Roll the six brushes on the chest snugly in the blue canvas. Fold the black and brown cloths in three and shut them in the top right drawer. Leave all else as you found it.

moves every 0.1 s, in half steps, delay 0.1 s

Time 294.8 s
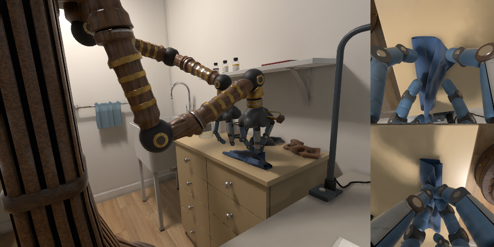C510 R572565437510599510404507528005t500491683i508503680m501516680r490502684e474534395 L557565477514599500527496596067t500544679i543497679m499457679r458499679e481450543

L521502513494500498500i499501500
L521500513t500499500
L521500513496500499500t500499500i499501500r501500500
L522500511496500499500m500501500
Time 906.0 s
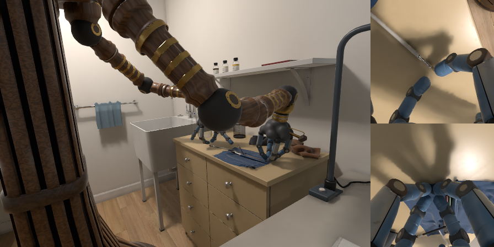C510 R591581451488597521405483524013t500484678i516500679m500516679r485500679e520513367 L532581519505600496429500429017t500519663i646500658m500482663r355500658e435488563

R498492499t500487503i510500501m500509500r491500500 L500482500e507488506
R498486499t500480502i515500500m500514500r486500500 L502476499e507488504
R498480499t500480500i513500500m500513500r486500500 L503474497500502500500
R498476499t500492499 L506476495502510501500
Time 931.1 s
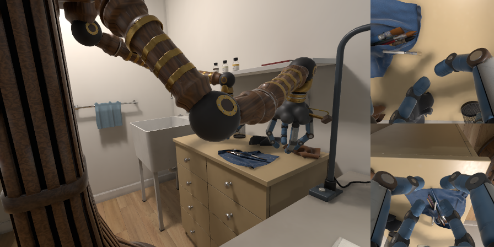C510 R595559426497597523404491526043t500469679i531500679m500531679r468500679e515514350 L556562499500600500403500525018t500519663i646500658m500481663r354500658e469466551

R497506518501500502500t500512500i487500500m500489500r512500500 L501508496498484499500
R498510522503500505500t500512500i487500499m500488500r513500500 L502510494498480499500
R497512530503500505500t500505500i493500499m500495500r506500499 L501510490498476499500
R498512535503498503500t500505500i495500499m500495500r506500499 L501512490496474499500
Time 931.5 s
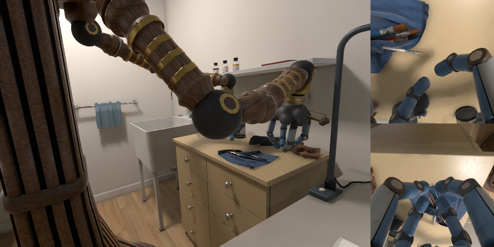C510 R595562431494597524404488525019t500482679i518500679m500520679r481500679e517513353 L557565497500600499401500510018t500519663i646500658m500481663r354500658e469469549

R498512535503498503500t500502499i496500498m500497498r504500498 L502514492497472497500
R498512535503500505500t500505497i492500496m500492496r508500496 L504514493497472497500e503512488
R498514535503500505500t500501500i499500500m500499500r500501500 L503514490496472499500
R499514533503500503500t500502499i498500499m500497499r502500499 L503514490498472499500
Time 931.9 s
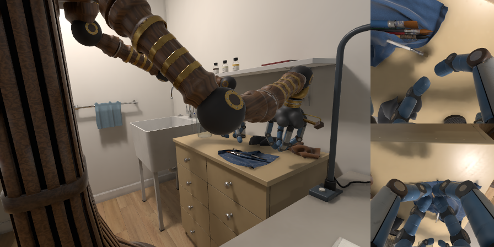C510 R595565439490596526404483524010t500485677i512500677m500515677r487500676e520512357 L558568495502600496401501489018t500519663i646500658m500481663r354500658e468472547

R498512535503500503500t500504498i495500497m500494497r505500497 L503514490498472499500
R498512535503500505500t500499501i503500502m500500501r498500502 L502512492496472499500
R498514535503500505500t500500501i500500501m500500501r499500501 L502514492496472499500
R498514535503498503500i500500501m499500500r499500500 L502514492496474499500
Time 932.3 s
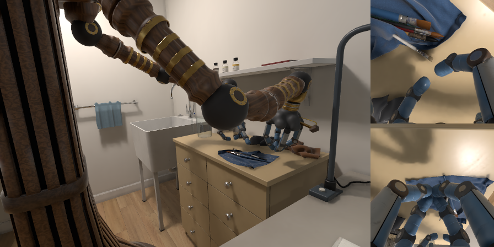C510 R595569447486595528405479523009t500486678i513500678m500514678r486500678e523511362 L560572493503600494406500465018t500519663i646500658m500481663r354500658e468477545

R497510530503498503500t500499501i502500501m500501501r498500501 L503512490496476499500
R497508526503500503500 L502510492499480498500e503508488
R498506520r498500502 L502506494499484498500e504504493
R498504514502500501500 L499504498498488499500
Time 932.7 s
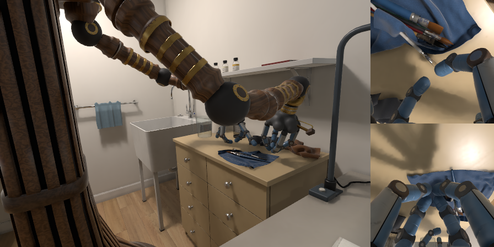C510 R595571452483594529405476522011t500485679i515500678m500516679r484500679e525509366 L561574491504600493412500453018t500519663i646500658m500481663r354500658e468479543

R496500507
R497498503 L498498499
hold
hold
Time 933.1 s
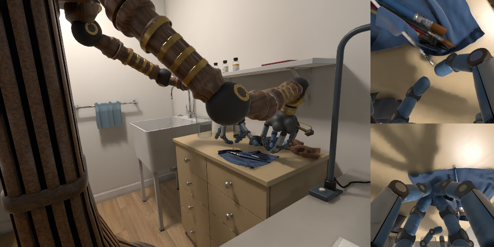C510 R595572453483594530406476522011t500485679i515500679m500516679r484500679e525509367 L561575491504600493413500450018t500519663i646500658m500481663r354500658e468479543

hold
hold
R496498501
hold
R496496501
R498496501
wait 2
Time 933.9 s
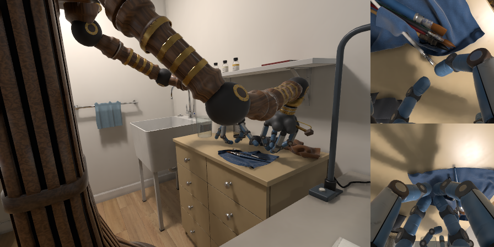C510 R595572453483594530406476522012t500485679i515500679m500516679r484500679e525510367 L561575491504600493413500450018t500519663i646500658m500481663r354500658e468479543

Lt500497502m500502500
hold
Lt500497502m500502500
Lt500497502m500502500
Lm500502500
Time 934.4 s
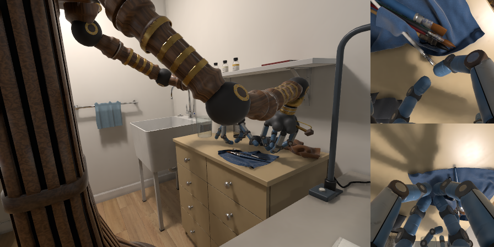C510 R595572453483594530405476522012t500485679i515500679m500516679r484500679e525510367 L561575491504600493413500450012t500515666i646500658m500483663r354500658e468479543

Lt500497502m500502500
Lt500497501m500502500
Lt500496500m500502500
Lm500502500
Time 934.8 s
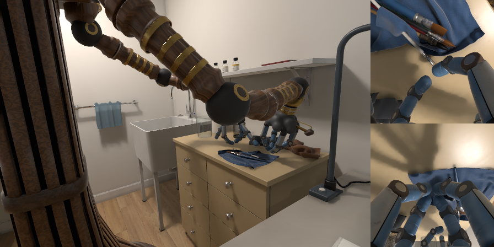C510 R595572453483594530405476522012t500485679i515500679m500516679r484500679e525510367 L561575491504600493413500450007t500512667i646500658m500485663r354500658e468479543

Lm500502500
Lm500502500
Lt500500501m500502500
Lt500504501m500502500
Lm500498502
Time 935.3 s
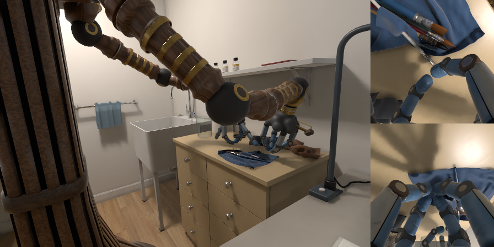C510 R595572453483594530406476522012t500485679i515500679m500516679r484500679e525510367 L561575491504600493413500450003t500510668i646500658m500488663r354500658e468479543

Lt500504501
Lt500504501m500497503
Lt500504501m500498502
Lt500504501m500498502
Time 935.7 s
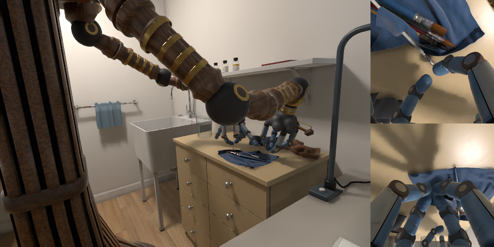C510 R595572453483594530405476522012t500485679i515500679m500516679r484500679e525510367 L561575491504600493413500450011t500516669i646500658m500486666r354500658e468479543

Lm500498502
Lt500501500
hold
Lt500500499m500499501
Lm500499501
Lm500499501
Lt500499499m500499502
hold
R498500501 L498500501500498500500t500499499m500499502
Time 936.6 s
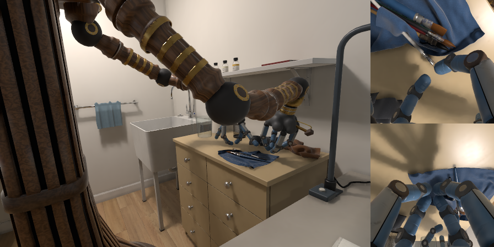C510 R595572453483594530406476522011t500485679i515500679m500516679r484500679e525510367 L561575491504600493413500450016t500518668i646500658m500482670r354500658e468479543

R498504501 L498502501500496500500t500499499m500498502
R499508504 L498504501502496501500
R501510504 L498506501502494501500m500498502
R503510505 L496510501502492501500
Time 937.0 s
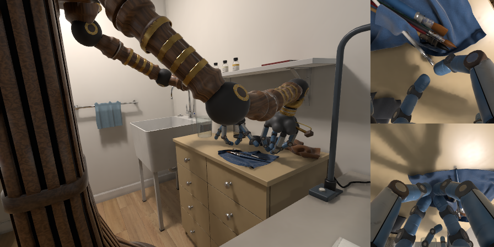C510 R595574454483594530406476522012t500485679i515500679m500516679r484500679e525509368 L561576491504600494415500447017t500517667i646500658m500481672r354500658e468480542

R503512505 L496512501502492501500m500498502
R501512504 L498512501502494501500
R501512504 L498512501502492501500m500498502
R501514504 L498512499502492501500
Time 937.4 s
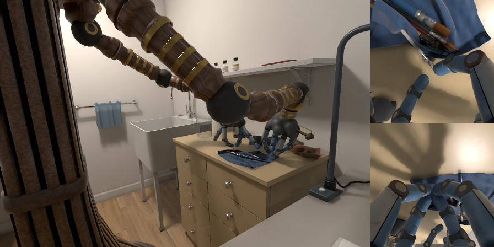C510 R597577455483594530406476522012t500485679i515500679m500516679r484500679e526509369 L561579491503600495419500442019t500517667i646500658m500478674r354500658e468481541

R501514504 L498514499502494501500m500498501
R501512504 L498514501m500498502
R501510504 L496514501t500501501
R501506504 L496510501t500501502
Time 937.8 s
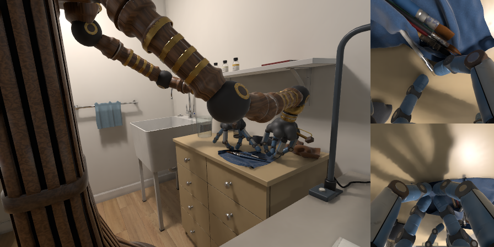C510 R597580456483594530406476522012t500485679i515500679m500516679r484500679e527509371 L561582491503600496420500440020t500517667i646500658m500477676r354500658e469483539

R499504502 L496510499t500502503m500498501
Rt500499500 Lt500502503
R498502501 Lt500502503
Rt500498501 Lt500502503
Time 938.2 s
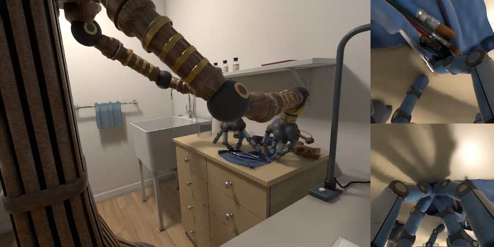C510 R598581456483594530405476522010t500486678i515500678m500516679r484500679e527508371 L561583491504600497420501440022t500519671i646500658m500477674r354500658e469483538

Rt500497501 Lt500502503m501498501
Lt500502503m501499501
Rt500496502i501500501 Lt500503503
Lt500504503m502501500
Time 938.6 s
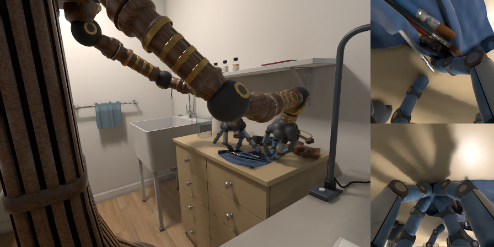C510 R598581456483594530405476522011t500486678i515500678m500516679r484500679e527508371 L561583491503600497420501440023t500520674i646500658m500477674r354500658e469483538

Ri502499501 L494504500t500506504
Rt500496502 L494500500t500507504m502502500
L496496501t500509505
Rt500495503 L496494499t500510505m499499501e504492499
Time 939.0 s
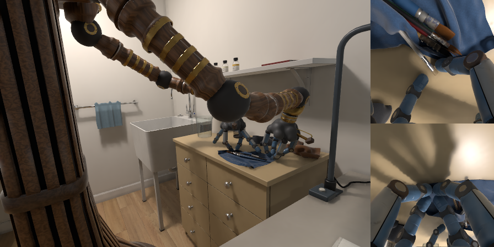C510 R598581456483594530406476522010t500486678i515500678m500516679r484500679e527508371 L561582491503600496420500440024t500523676i646500658m502479674r354500658e469483539

Ri503499501 L496494499t500509505m499498502
Rt500495503 Lt500508504m499497502
hold
Rt500494503 Lt500503502m499497501
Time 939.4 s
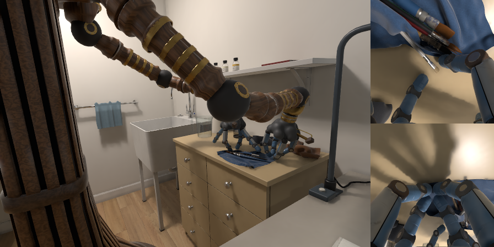C510 R598580456483594530405476522011t500486678i516500679m500516679r484500679e527508371 L561581491503600496420500440033t500529679i646500658m501476676r354500658e469482539

Lt500501502m499498502
Ri502500501 Lt500497501m500502500
Lt500496500m500502500
Rt500493503 Lt500496500m500502500
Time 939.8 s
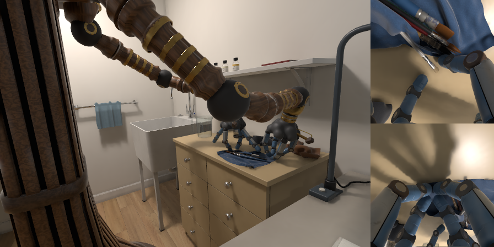C510 R598580456483594530405476522011t500485679i516500679m500516679r484500679e527508371 L561581491503600496420500440031t500527680i646500658m500476677r354500658e469482539

Lt500496500m500502500
Lt500496500m500502500
Lt500496500m500502500
Ri501500501 Lt500496499m500502500
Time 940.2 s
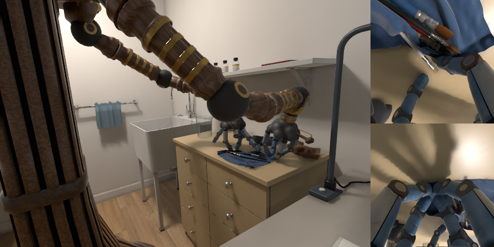C510 R598580456483594530405476522011t500485679i516500679m500516679r484500679e527508371 L561581491503600496420500440024t500522680i646500658m500478677r354500658e469482539

Rt500493503 Lt500496499m500502500
Lt500496499m500502500
Lt500496500m500502500
Lm500502500
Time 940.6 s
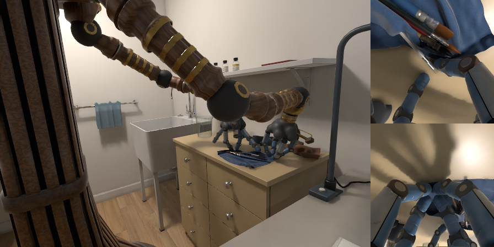C510 R598580456483594530405476522012t500484679i516500679m500516679r484500679e527508371 L561581491503600496420500440016t500516679i646500658m500481677r354500658e469482539

Lt500498500m500502500
Lm500502500
Ri501501501 Lm500502500
Lm500502500
Lm500502500
Lm500502500
Lm500502500
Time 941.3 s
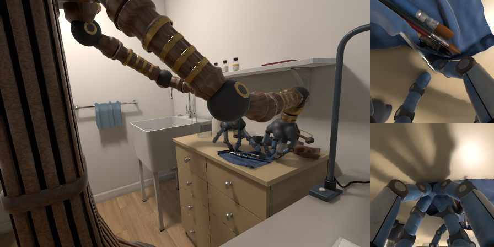C510 R598580456483594530405476522012t500484679i516500679m500516679r484500679e527508371 L561581491503600496420500440011t500515679i646500658m500484678r354500658e469482539

Ri501500500 Lm500502500
Lm500502500
Rt500493504 Lm500502500
Lt500509500m500501493
Lt500523492m500497485
Ri499500500 L498496501t500518487
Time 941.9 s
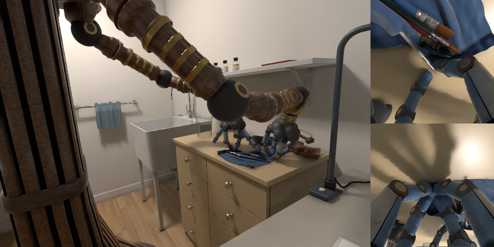C510 R598580456483594530405476522011t500485679i516500679m500516679r484500679e527508371 L561582491503600496420500440022t500529675i646500658m500487666r354500658e469482539

Lt500510486
Lt500499492
Lt500493496
hold
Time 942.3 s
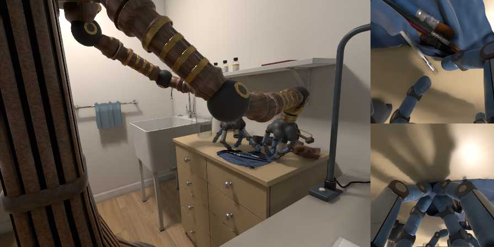C510 R598580456483594530405476522012t500485679i515500679m500516679r484500679e527508371 L561581491503600496420500440026t500529663i646500658m500483663r354500658e469482539

Rt500492503 Lt500492499
Lt500492500
Lt500498500m500501500
Lt500499499i499500501m500504498r502500502
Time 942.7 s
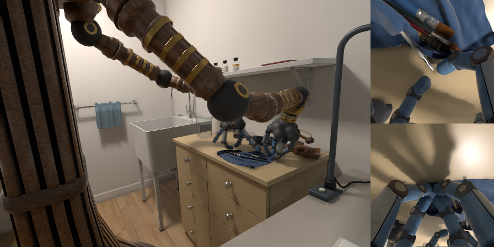C510 R598580456483594530405476522012t500484679i515500679m500516679r484500679e527508371 L561581491503600496420500440019t500522663i646500658m500484663r354500658e469482539

Lt500498498i495500505m500507496r508500506
Lt500497500i500500499m500499500r499500500
L498498501500498500500t500496501i502500498m500497502
L498498501502496501500t500497501
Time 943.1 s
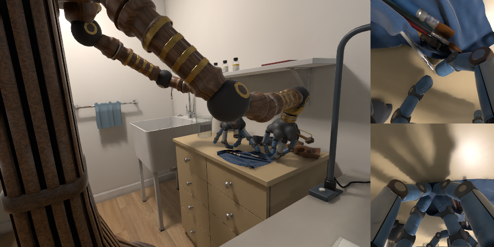C510 R598580456483594530405476522012t500484679i515500679m500516679r484500679e527508371 L561581491503600496420500440015t500520662i644500659m500485662r356500659e469482539

L496500501502494501500t500501500i502500499m500499500
L496500501502492501500t500499498i496500503m500504497r503500503
L495500503502492501500t500498500i499500500m500499500r499500500
L495500503501492502500i501500499
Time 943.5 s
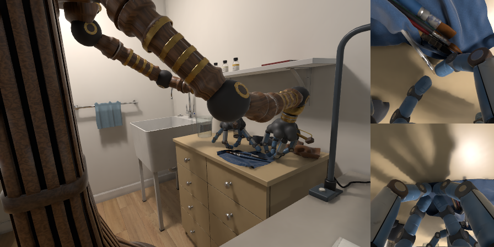C510 R598580456483594530405476522012t500484679i515500679m500516679r484500679e527508371 L560581492503600498424501436012t500518661i641500662m500486661r355500659e469482539

L496500501501492502500i505500496
L496502501502494501500
L498508501502496501500
L498514501
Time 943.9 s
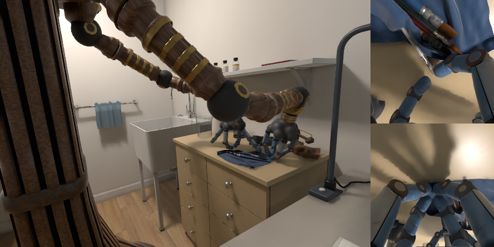C510 R598580456483594530405476522012t500484679i515500679m500516679r484500679e527508371 L560582492501600499427500432013t500517662i645500658m500483662r355500659e469482538

L498514499i501500499
L496510499
L498504499
L498502501
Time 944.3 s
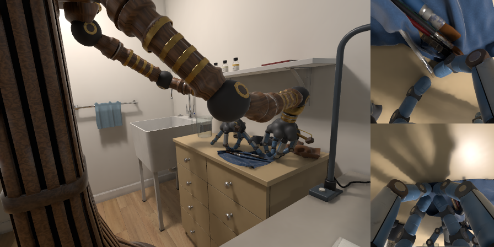C510 R598580456483594530405476522012t500484679i515500679m500516679r484500679e527508371 L560585492501600499427500432013t500517662i646500658m500483662r355500659e469484536

Rt500493504
hold
hold
Rt500493503
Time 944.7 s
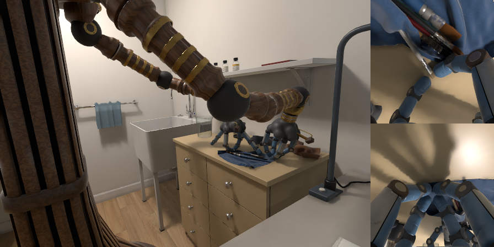C510 R598580456483594530405476522012t500485679i515500679m500516679r484500679e527508371 L560585492501600499427500432013t500517662i646500657m500483662r355500659e469484536

L498500501
L498502501
L498502499
hold
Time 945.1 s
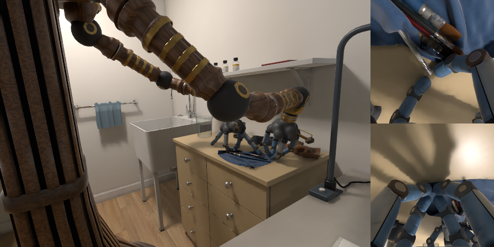C510 R598580456483594530405476522012t500485679i515500679m500516679r484500679e527508371 L560585492501600499427500432013t500517662i646500657m500483662r355500659e469484536

hold
hold
Lt500498500m500502500
Lt500496500m500504500
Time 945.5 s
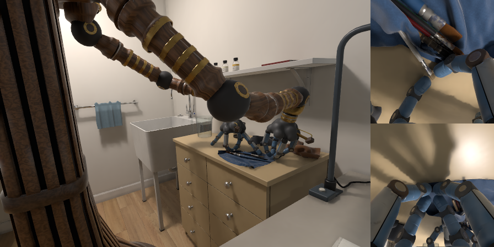C510 R598580456483594530405476522012t500485679i515500679m500516679r484500679e527508371 L560585492501600499427500432012t500515662i646500657m500484662r355500659e469484536

L498498501t500496500m500504500
Lt500496500m500505500
Lt500496500m500505500
Lt500496500m500505500
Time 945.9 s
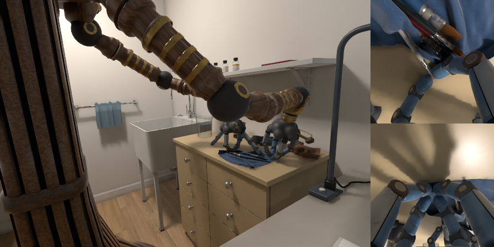C510 R598580456483594530405476522012t500485679i515500679m500516679r484500679e527508371 L560585492501600499427500432003t500511663i646500657m500489663r355500659e469484536

Lt500499500m500501500
Lt500497498i497500502m500504497r501500500
Rt500494503 Lt500496497i493500506m500506496r505500504
Li492500506r507500506
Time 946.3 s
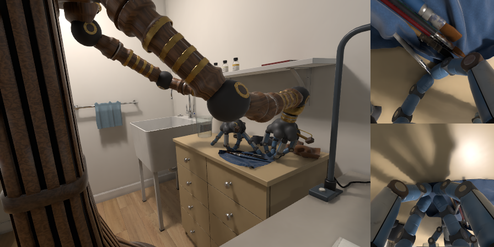C510 R598580456483594530405476522012t500485679i515500679m500516679r484500679e527508371 L560585492501600499427500432000t500509662i642500661m500491662r361500664e469484536

Li492500506r506500504
Li492500506r505500504
Li492500505
L498498499i492500505r508500505
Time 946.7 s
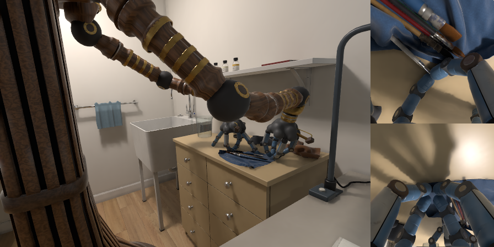C510 R598580456483594530405476522012t500485679i515500679m500516679r484500679e527508371 L560585492501600500427500432000t500509663i634500667m500491662r363500665e470484536

L498498501i492500505r505500504
L498494501i492500505
L498490501r505500504
L496484501i493500504r502500502
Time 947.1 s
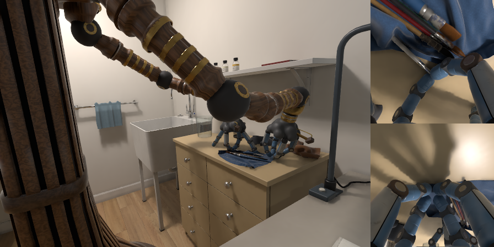C510 R598580456483594530405476522011t500485679i515500679m500516679r484500679e527508371 L560584492501600500427500432000t500509663i627500671m500491662r368500669e469483537

L496480501i494500504e502488507
L497484503498500499500
L498488506497502497500
L498488508495502496500
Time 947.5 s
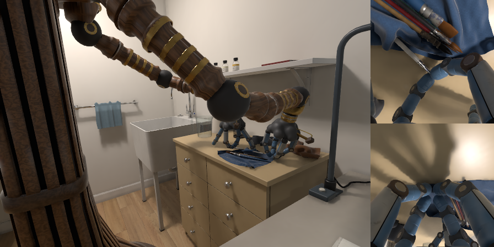C510 R598580456483594530405476522011t500485679i515500679m500516679r484500679e527508371 L560581492502600498426500432000t500509663i622500674m500491662r369500670e469482539

L499486512495500496500
L497486516493502494500
Rt500494502 L497486518492502493500
L496490520495502494500
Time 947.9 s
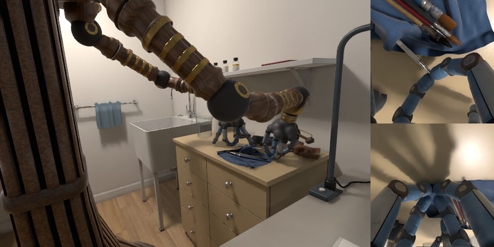C510 R598580456483594530405476522012t500484678i515500679m500516679r484500679e527508371 L560578496507600493426500433000t500509663i621499675m500491662r369500670e464482544

L496494520499504498500
Rt500494503i501500500 L496496520498506499500
L497496524500506500500
L497498526500506500500
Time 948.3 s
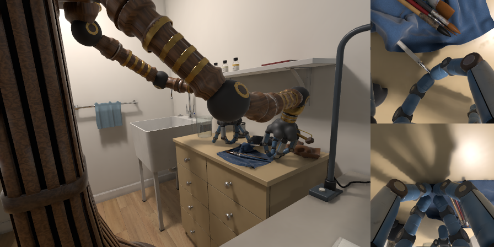C510 R598580456483594530405476522012t500484678i516500679m500516679r484500679e527508371 L560577500507599493423501436000t500509663i621499675m500491662r369500670e462482547

L495498526500506500500
L496496528500504500500e500490508
L496496528500504500500
Rt500495503 L496496528500504500500
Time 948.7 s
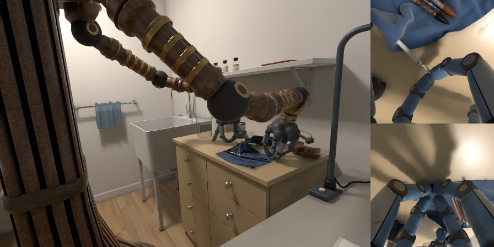C510 R598580456483594530405476522012t500484678i516500679m500516679r484500679e527508371 L559577506507599492420500439000t500509663i621499675m500491662r369500670e461481550

L495498524500504500500
L496498520500504500500
L496498513
L498498508
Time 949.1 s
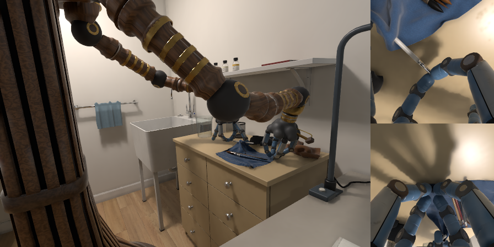C510 R598580456483594530405476522011t500485679i516500679m500516679r484500679e527508371 L559577510506599492419500441000t500509663i621499675m500491662r369500670e459481551

hold
hold
hold
hold
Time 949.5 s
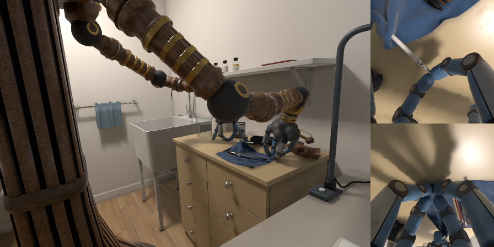C510 R598580456483594530405476522012t500485679i516500679m500516679r484500679e527508371 L559577510506599492419500441000t500509663i621499675m500491662r369500670e459481551

hold
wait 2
L495498503
L494500507
L491500510500498500500
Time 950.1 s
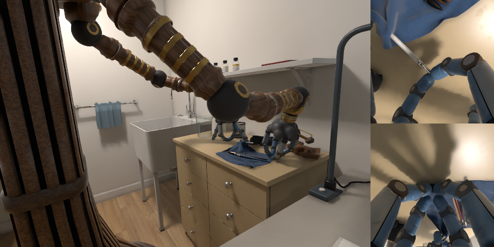C510 R598580456483594530405476522012t500485679i516500679m500516679r484500679e527508371 L558577511506599492419500441000t500509663i621500675m500491662r369500670e459481552

L488498511
L488498513500498500500
L488500513500496500500
L487500515500496500500
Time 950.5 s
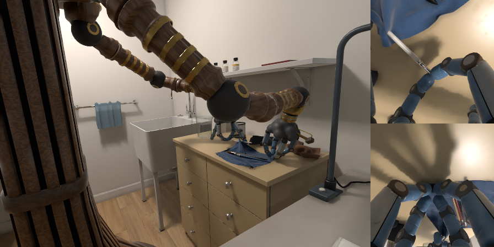C510 R598580456483594530405476522012t500485679i516500679m500516679r484500679e527508371 L557577513506599492420500440000t500509663i621500675m500491662r369500670e456481553

L487498517500496500500
L487498517500496500500e493496508
L487500515500496500500
L487498515500496500500
